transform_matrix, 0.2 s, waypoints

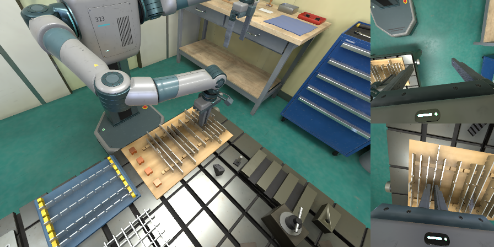R 627 109 54, -1 0 -100, -3 -100 0, 13. L 480 449 300, 0 0 -100, 0 100 0, 128. Base. Camera 907 -340 662, -42 48 -77, 69 72 8
right matrix: 0.999 -0.032 -0.006 0.627 -0.032 -0.999 0.004 0.109 -0.006 -0.003 -1.000 0.054; gripper: 0.013
left matrix: -1.000 -0.001 -0.002 0.480 -0.001 1.000 -0.001 0.449 0.002 -0.001 -1.000 0.300; gripper: 0.128
base: 0.000 0.000 0.000

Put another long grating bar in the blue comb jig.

right matrix: 0.999 -0.033 -0.007 0.627 -0.033 -0.999 0.003 0.108 -0.007 -0.003 -1.000 0.040
left matrix: -1.000 0.000 -0.003 0.480 0.000 1.000 -0.001 0.450 0.003 -0.001 -1.000 0.300
